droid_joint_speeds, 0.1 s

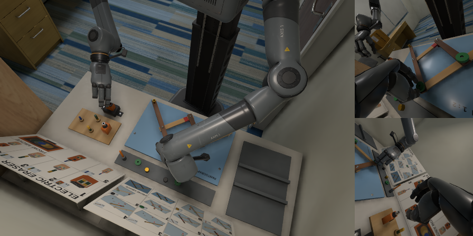R joints 17 62 -56 115 -9 -20 47, 532 -110 992, 47 11 -88, 58 72 39, 30, tips 17 23 123, 26 70 124, 6 70 124, -13 40 67. L joints 52 49 -69 72 114 -69 -100, 533 191 886, 3 -3 -100, 47 88 -1, 13, tips 16 -32 123, 25 -62 125, 6 -60 124, -13 -41 67. Torso joints 800. Base. Camera 751 360 1696, -40 -26 -88, -58 81 3

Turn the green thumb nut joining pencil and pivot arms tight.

[-0.03, 0.02, 0.01, 0.07, -0.03, -0.05, 0.00, 0.68, 0.000, 0.000, 0.000, 0.000, 0.000, 0.000, 0.000, 0.000, 0.000, 0.000, 0.000, 0.000, -0.05, 0.09, 0.01, 0.14, -0.01, 0.05, 0.02, 0.86, -0.001, 0.024, -0.002, 0.000, -0.025, -0.006, 0.000, -0.027, -0.004, 0.000, 0.000, 0.000, 0.000, 0.000, 0.000, 0.00]
